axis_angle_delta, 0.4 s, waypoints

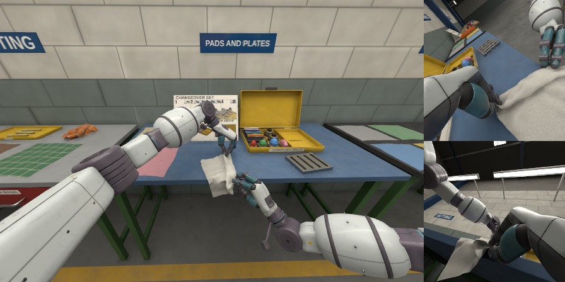R 710 -108 850, 76 63 -15, 10 10 99, 2, tips 21 44 154, 30 65 155, 6 68 155. L 902 -78 877, 1 0 -100, 1 100 0, 0, tips 18 -53 153, 33 -59 154, 7 -63 155. Base. Camera 257 0 1301, 88 0 -48, 0 -100 0

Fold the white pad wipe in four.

right position: 0.1 0.0 -0.2; gripper: 0.0; thumb: 0.1 1.3 -0.3; index: 0.0 -1.0 -0.4; middle: 0.0 -0.4 -0.2
left position: 0.0 0.0 -0.1; rotation: -0.39 0.07 -0.92 0.1; thumb: 0.6 -2.6 -1.1; index: -0.5 1.6 -0.7; middle: 0.0 1.1 -0.6
base: 0.0 0.0 0.0
